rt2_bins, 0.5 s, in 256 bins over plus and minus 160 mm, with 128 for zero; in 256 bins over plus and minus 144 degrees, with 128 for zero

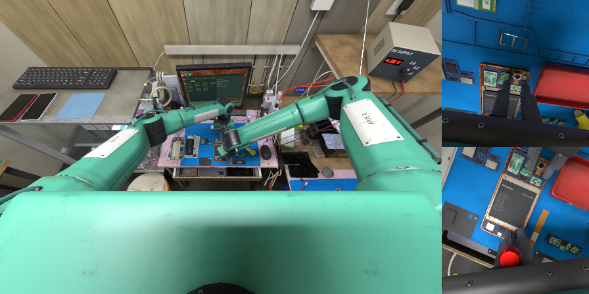R 490 -23 56, 22 15 -96, 55 -84 0, 6. L 602 -16 32, -26 1 -96, 0 -100 -1, 16. Base. Head 0 60. Camera 123 -1 766, 49 0 -87, 0 -100 0

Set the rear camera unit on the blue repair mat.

0 127 128 126 128 128 128 255 128 128 120 128 128 128 218 128 128 128 128 128
